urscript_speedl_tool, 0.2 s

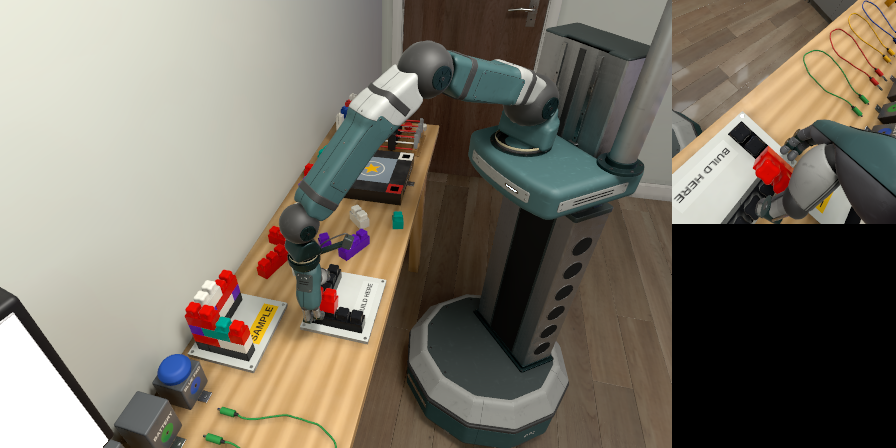R -76 750 667, 18 80 57, -24 60 -76, 67, tips 15 6 124, 21 87 125, 4 88 125. Base. Camera 845, -4 63 77, 100 6 0

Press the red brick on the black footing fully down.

speedl(in_tool([0.001, 0.021, 0.028, 0.02, 0.00, 0.00]), a=5)
rq_move(77)
set_thumb([0.000, 0.000, 0.000])
set_index([0.000, 0.000, 0.000])
set_middle([0.000, 0.000, 0.000])
set_base([0.000, 0.000, 0.00])
